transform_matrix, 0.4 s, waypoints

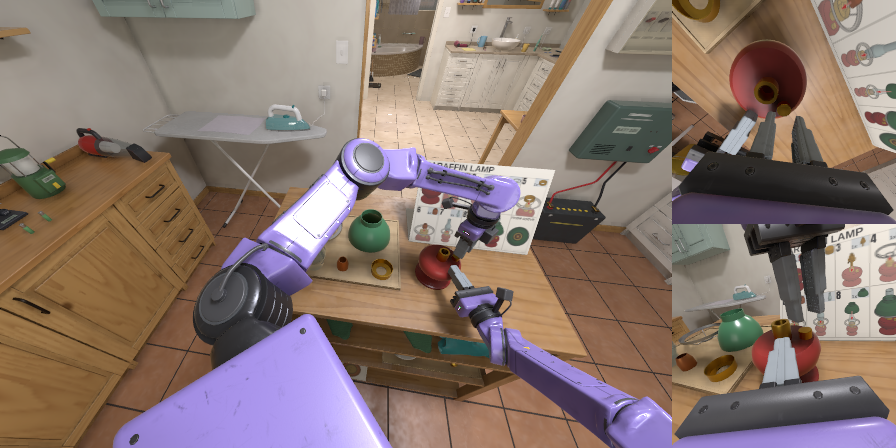R 582 188 110, 40 91 -8, 91 -40 0, 0. L 634 212 148, 4 -3 -100, 100 4 4, 26. Base. Head 57 46. Camera 94 67 687, 38 58 -72, 83 -55 0
right matrix: 0.033 0.915 0.403 0.582 0.071 -0.404 0.912 0.188 0.997 -0.001 -0.078 0.110; gripper: 0.000
left matrix: -0.042 0.998 0.038 0.634 0.999 0.043 -0.026 0.212 -0.028 0.037 -0.999 0.148; gripper: 0.026
base: 0.000 0.000 0.000
head: 0.988 0.801

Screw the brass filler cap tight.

right matrix: 0.036 0.915 0.402 0.582 0.077 -0.404 0.911 0.188 0.996 -0.002 -0.085 0.108
left matrix: -0.849 0.528 0.026 0.637 0.529 0.849 0.008 0.213 -0.018 0.021 -1.000 0.148
